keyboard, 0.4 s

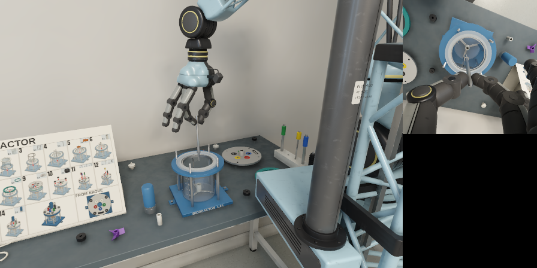R -23 239 746, -6 100 -2, -80 -6 -59, 1, tips 0 -14 175, 30 95 176, 0 11 178, -30 95 176. Base. Camera 535, -1 37 93, 100 4 0

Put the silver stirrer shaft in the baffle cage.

> a3 f60 s1 x1
